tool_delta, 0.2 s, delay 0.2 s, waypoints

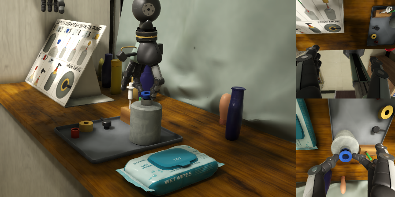R 9 230 928, 6 99 9, -67 -3 74, 32, tips 0 -26 145, 23 81 144, 0 24 146, -23 81 144. L -325 15 1196, 0 100 0, 51 0 -86, 126, tips 0 76 145, 23 -74 147, 0 -74 147, -23 -74 147. Base. Camera 389, 1 26 96, 100 -5 0

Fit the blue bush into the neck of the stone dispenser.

R498501491500511499507t500496500i500506497m500503500r500506497 L500500500500500500500 B500500500
